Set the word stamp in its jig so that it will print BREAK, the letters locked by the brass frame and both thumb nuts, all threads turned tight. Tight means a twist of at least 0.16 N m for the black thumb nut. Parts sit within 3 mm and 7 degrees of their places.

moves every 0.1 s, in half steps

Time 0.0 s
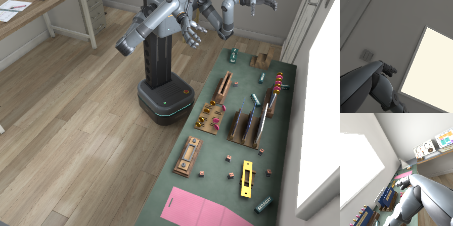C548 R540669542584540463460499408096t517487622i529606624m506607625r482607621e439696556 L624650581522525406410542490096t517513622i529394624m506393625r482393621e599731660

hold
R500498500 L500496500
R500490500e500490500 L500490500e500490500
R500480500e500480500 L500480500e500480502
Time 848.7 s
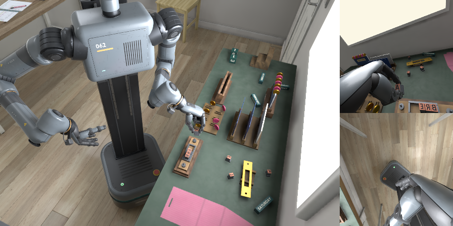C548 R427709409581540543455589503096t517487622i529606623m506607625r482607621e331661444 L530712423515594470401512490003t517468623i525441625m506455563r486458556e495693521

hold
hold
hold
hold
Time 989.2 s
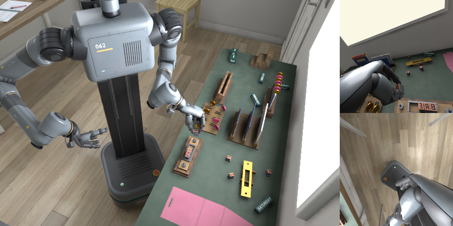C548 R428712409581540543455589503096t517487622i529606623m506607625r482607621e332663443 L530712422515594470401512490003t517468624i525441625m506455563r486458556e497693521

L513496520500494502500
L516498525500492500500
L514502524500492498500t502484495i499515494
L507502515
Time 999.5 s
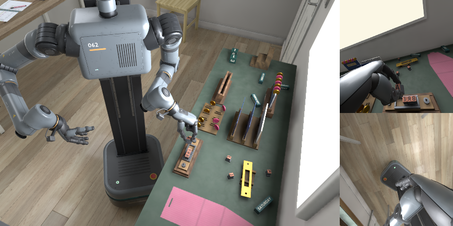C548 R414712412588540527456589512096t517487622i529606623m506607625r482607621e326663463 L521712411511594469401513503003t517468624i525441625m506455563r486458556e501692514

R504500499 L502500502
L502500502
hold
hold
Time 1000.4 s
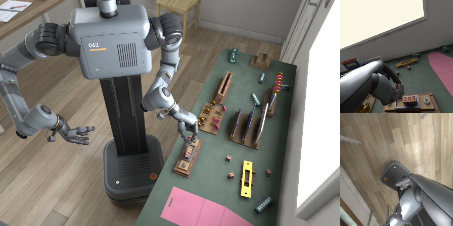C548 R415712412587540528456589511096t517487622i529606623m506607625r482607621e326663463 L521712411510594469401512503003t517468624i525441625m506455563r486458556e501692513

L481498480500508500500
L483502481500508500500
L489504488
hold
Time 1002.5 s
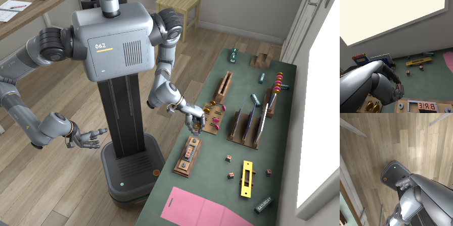C548 R428712409581540543455589503096t517487622i529606623m506607625r482607621e332663443 L530712422514594470401512491003t517468623i525441625m506455563r486458556e495693520

hold
L507498511500496500500e514498507
L513496520500494500500e517494512
L516500523500494498500
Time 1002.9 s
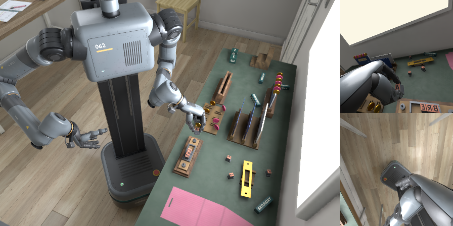C548 R428712408581540543455589503096t517487622i529606623m506607625r482607621e332663443 L531711424515594471401512488003t517468623i525441625m506455563r486458556e497693522

L516504523500492498500
L509502514
hold
hold
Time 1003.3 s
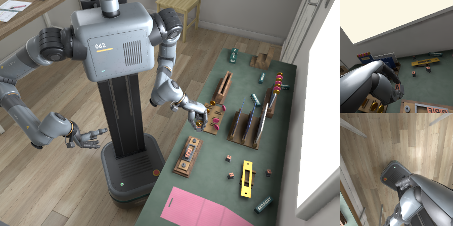C548 R428712408581540543455589503096t517487622i529606623m506607625r482607621e332663443 L534712427517594471402513485003t517468623i525441625m506455563r486458556e497692524

L500500500 B500500498
B500500488
B500500471
R498500500 B500500454
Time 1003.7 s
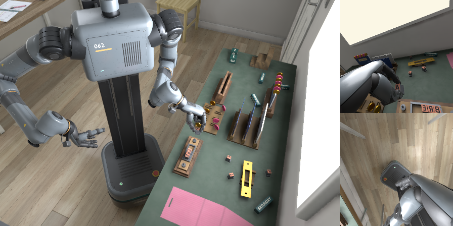C548 R424712409583540538455589506096t517487622i529606623m506607625r482607621e331663447 L531712422515594470401513490003t517468623i525441625m506455563r486458556e498692522

L498500498 B500500448
B500500453
B500500469
B500500488
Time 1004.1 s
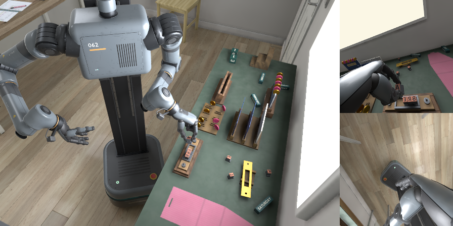C548 R414712412588540527456589511096t517487622i529606623m506607625r482607621e326663463 L521712412511594468401513502003t517468623i525441625m506455563r486458556e503692514

L502500502
hold
hold
R500500500
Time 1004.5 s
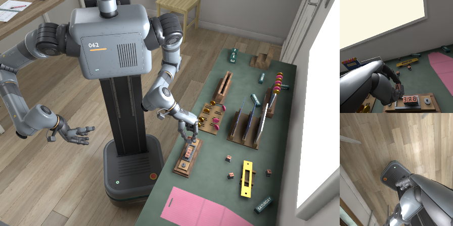C548 R415712412587540528456589511096t517487622i529606623m506607625r482607621e326663463 L522712412511594469401513502003t517468623i525441625m506455563r486458556e503692514

hold
hold
L492498492500504502500
L484496483502506502500
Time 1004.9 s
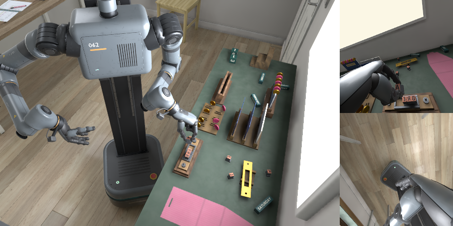C548 R415712412587540528456589511096t517487622i529606623m506607625r482607621e326663463 L521711411510594469401512504003t517468623i525441625m506455563r486458556e503692513

L481500478500508500500
L481502480498508500500
L489502488
hold
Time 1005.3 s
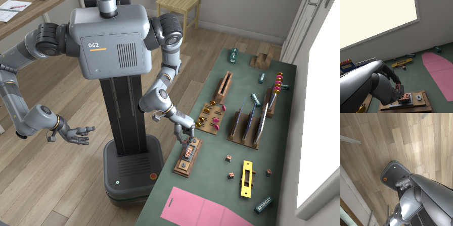C548 R415712412587540528456589511096t517487622i529606623m506607625r482607621e326663463 L518712407509594468401512508003t517468623i525441625m506455563r486458556e502693510

hold
hold
B500500505
B500500520
B500500539
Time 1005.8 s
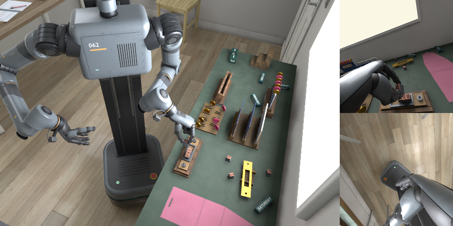C548 R416712411587540530456589510096t517487622i529606623m506607625r482607621e327663461 L519712409510594468401512506003t517468623i525441625m506455563r486458556e502693511

L502500502 B500500551
R504500499 B500500551
B500500540
L500500500 B500500522
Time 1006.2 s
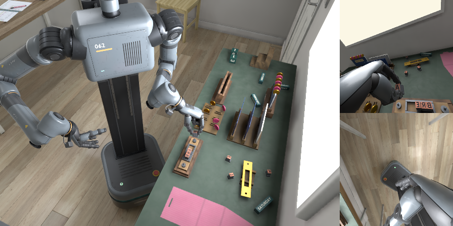C548 R428712408581540542455589504096t517487622i529606623m506607625r482607621e332663444 L530712422514594470401512491003t517468623i525441625m506455563r486458556e497693520

hold
R496500501 L498500498
hold
hold
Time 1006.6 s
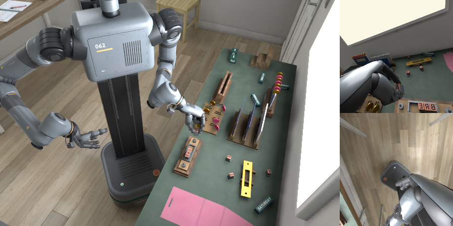C548 R428712408581540543455589503096t517487622i529606623m506607625r482607621e332663443 L530712422514594470401512490003t517468623i525441625m506455563r486458556e497693521

hold
hold
L500500502
L507498511500496500500
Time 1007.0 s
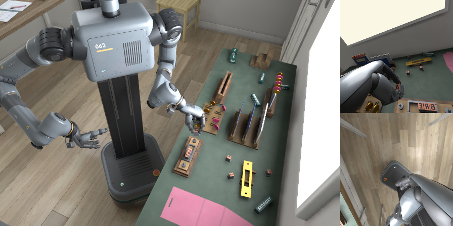C548 R428712408581540543455589503096t517487622i529606623m506607625r482607621e332663443 L530712422514594470401512490003t517468623i525441625m506455563r486458556e497693521

L513496520502494500500
L516500523502494500500
L516504523500492498500
L509502514
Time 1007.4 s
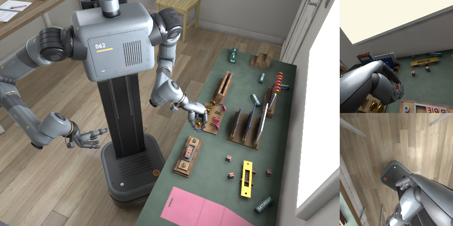C548 R428712409581540543455589503096t517487622i529606623m506607625r482607621e332663443 L534712427517594471402513485003t517468623i525441625m506455563r486458556e496692524

hold
hold
hold
B500500495
B500500481
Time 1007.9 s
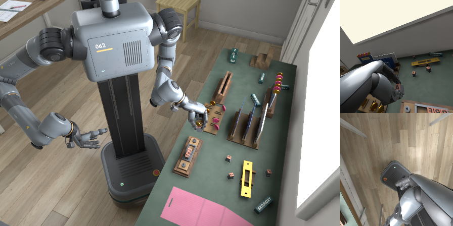C548 R428712408581540543455589504096t517487622i529606623m506607625r482607621e332663443 L534712427517594471402513485003t517468623i525441625m506455563r486458556e496692524

B500500462
R498500500 L498498498 B500500449
R496500501 B500500448
B500500460
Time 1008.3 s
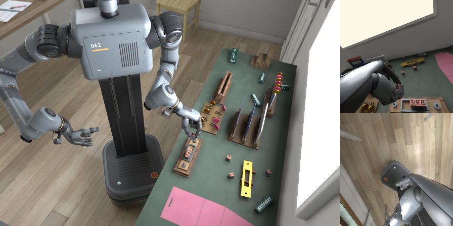C548 R418712411586540531456589510096t517487622i529606623m506607625r482607621e327663458 L525712415513594469401513498003t517468623i525441625m506455563r486458556e501692516

B500500479
R504500499 L502502502
hold
hold
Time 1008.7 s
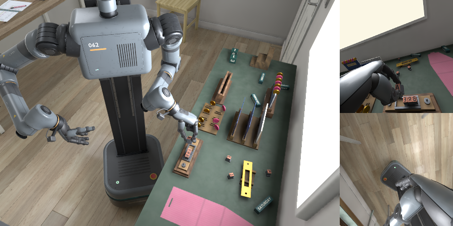C548 R415712412587540528456589511096t517487622i529606623m506607625r482607621e326663463 L522712412512594469401513502003t517468623i525441625m506455563r486458556e502692514

hold
hold
hold
hold
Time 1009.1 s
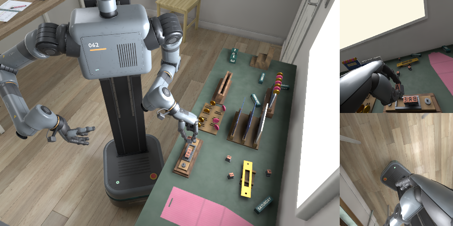C548 R415712412587540528456589511096t517487622i529606623m506607625r482607621e326663462 L522712412512594469401513502003t517468623i525441625m506455563r486458556e502692514

L492498492500504502500
L483496481502506502500
L481500478500508500500
L481502480498508500500
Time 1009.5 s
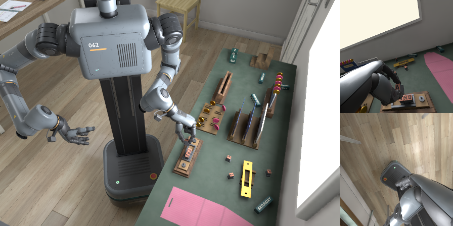C548 R415713412587540528456589511096t517487622i529606623m506607625r482607621e326663462 L519712408510594468401512507003t517468623i525441625m506455563r486458556e502693511

L489502488
hold
L500500500
hold
B500500502
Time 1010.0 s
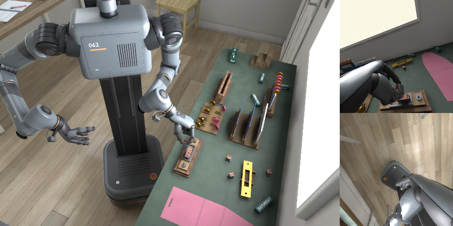C548 R415712412587540528456589511096t517487622i529606623m506607625r482607621e326663463 L518712407509594468401512508003t517468623i525441625m506455563r486458556e502693510

B500500511
B500500529
R502500500 L502500502 B500500546
B500500553
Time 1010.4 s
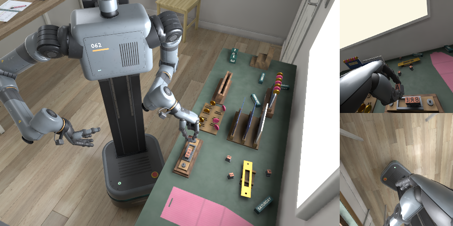C548 R422713410584540536455589507096t517487622i529606623m506607625r482607621e328663454 L525712415512594469401512498003t517468623i525441625m506455563r486458556e499693515

B500500547
B500500531
B500500512
R496500501 L496498499
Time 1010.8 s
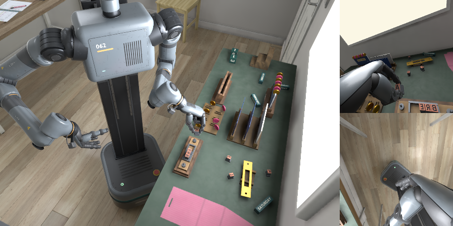C548 R429713408581540543455589503096t517487622i529606623m506607625r482607621e332663442 L531712423515594470401512490003t517468623i525441625m506455563r486458556e496693521

hold
L500500500
hold
hold
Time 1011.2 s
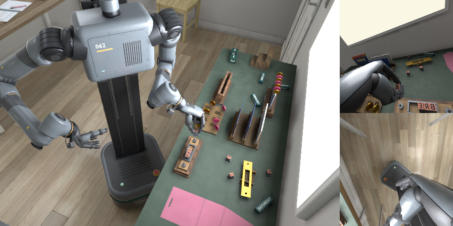C548 R428713408581540543455589503096t517487622i529606623m506607625r482607621e332663443 L530712422514594470401512490003t517468623i525441625m506455563r486458556e496693520

hold
L500500502
L506498509500496500500
L513496520502494500500
L516498525502494500500
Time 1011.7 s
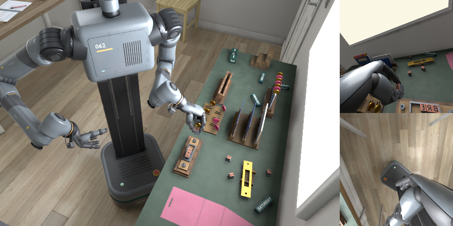C548 R428713408581540543455589503096t517487622i529606623m506607625r482607621e332663443 L532711424515594471401512488003t517468623i525441625m506455563r486458556e496693522

L516502523500494498500
L509502512
L501502506500498500500
L500500500
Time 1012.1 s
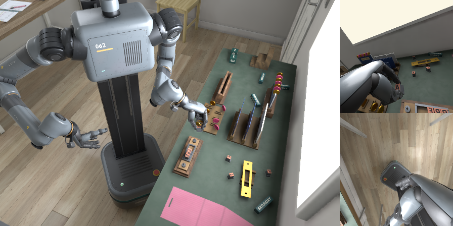C548 R428713409581540543455589503096t517487622i529606623m506607625r482607621e332663443 L534712428517594471402513485003t517468623i525441625m506455563r486458556e495691524

hold
L500500500 B500500498
B500500489
B500500471
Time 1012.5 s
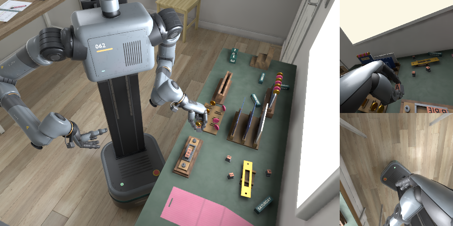C548 R428713409582540542455589504096t517487622i529606623m506607625r482607621e332663444 L533712427516594471402513486003t517468623i525441625m506455563r486458556e496692524

R498500500 B500500454
L498500498 B500500447
B500500454
B500500469
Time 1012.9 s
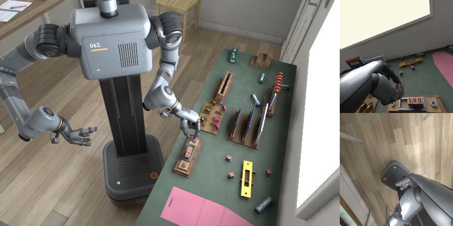C548 R416713411587540530456589510096t517487622i529606623m506607625r482607621e327663460 L523712414512594469401513500003t517468623i525441625m506455563r486458556e501692515

B500500488
R504500499 L504500501
hold
hold
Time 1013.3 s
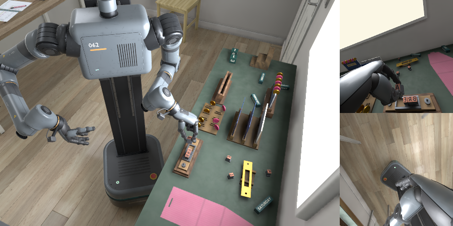C548 R415713412587540528456589511096t517487622i529606623m506607625r482607621e326663463 L522712412511594469401513502003t517468623i525441625m506455563r486458556e501692514

hold
hold
hold
L492498492500504500500
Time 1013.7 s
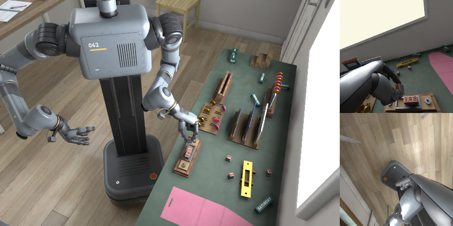C548 R415713412587540528456589511096t517487622i529606623m506607625r482607621e326663462 L522712412511594469401513502003t517468623i525441625m506455563r486458556e501692514

L483496481500506502500
L481500478500508502500
L481502480500508500500
L489502488
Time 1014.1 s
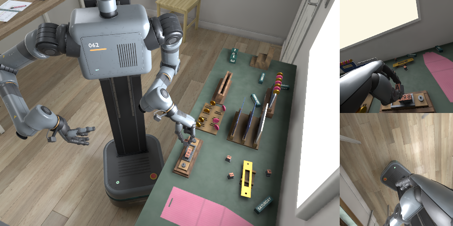C548 R415713412587540528456589511096t517487622i529606623m506607625r482607621e326663462 L518712408509594469401512508003t517468623i525441625m506455563r486458556e501693511

hold
L500500500498500500500
hold
hold
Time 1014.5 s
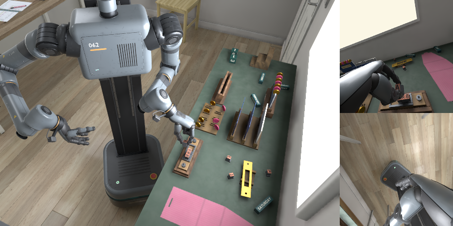C548 R415713412587540528456589511096t517487622i529606623m506607625r482607621e326663462 L518712407509594468401512508003t517468623i525441625m506455563r486458556e501693510

B500500502
B500500511
B500500529
R502500500 L502500502 B500500546
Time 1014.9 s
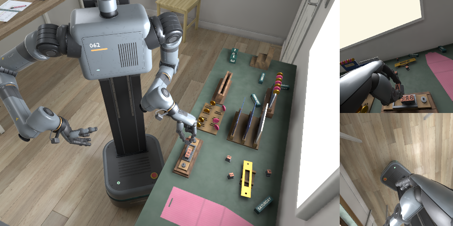C548 R419713410586540533455589509096t517487622i529606623m506607625r482607621e327663458 L522712412511594468401512502003t517468623i525441625m506455563r486458556e500693513

B500500553
B500500547
B500500532
hold
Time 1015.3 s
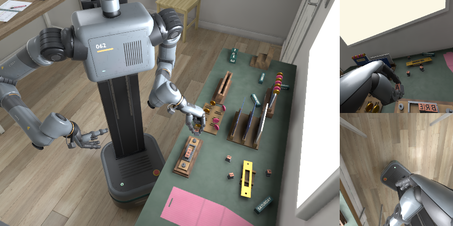C548 R429713408581540543454589503096t517487622i529606623m506607625r482607621e332663443 L531712423515594470401512490003t517468623i525441625m506455563r486458556e496693521

L496498499
hold
hold
hold
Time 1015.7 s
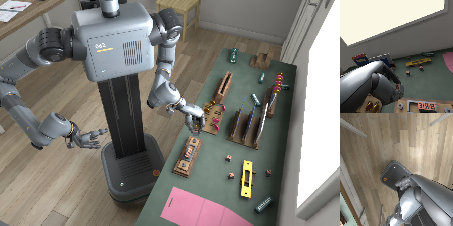C548 R428713408581540543455589503096t517487622i529606623m506607625r482607621e332663443 L530712422515594470401512491003t517468623i525441625m506455563r486458556e496693521

hold
hold
L500500502
L507498511500496500500
L513496520502494500500
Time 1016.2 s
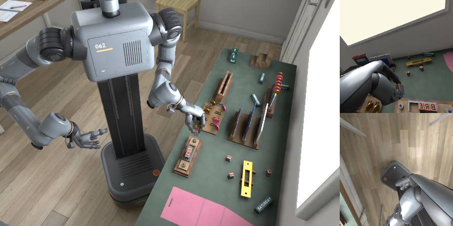C548 R428713408581540543455589503096t517487622i529606623m506607625r482607621e332663443 L531712423515594470401512490003t517468623i525441625m506455563r486458556e495693521

L516500523502492500500t503485495i499516493
L516504523500492500500
L509502514
hold
